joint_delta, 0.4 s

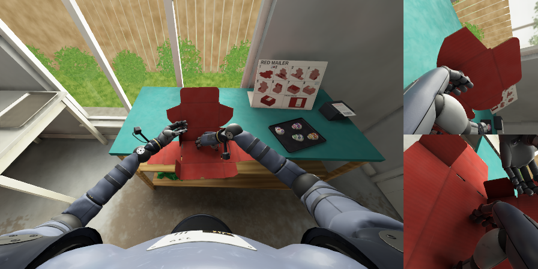R joints 33 25 -51 91 56 -58 -42, 507 -31 817, 18 -1 -98, 17 99 2, 85, tips 15 -5 124, 21 95 125, 4 96 125, -12 96 122, -28 97 106. L joints 10 35 -33 98 113 -12 36, 542 84 958, 22 -96 19, -91 -14 38, 67, tips 15 -6 124, 21 -88 126, 4 -88 125, -12 -88 122, -27 -94 107. Torso joints 746. Base. Head 0 53. Camera 117 0 1450, 61 0 -79, 0 -100 0

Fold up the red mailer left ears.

R489496498470516522472485t509528501i501489501m500500500r500500500l500500500 L808627128460516623826501m500500500r500500500l494495497 T498 B500500500
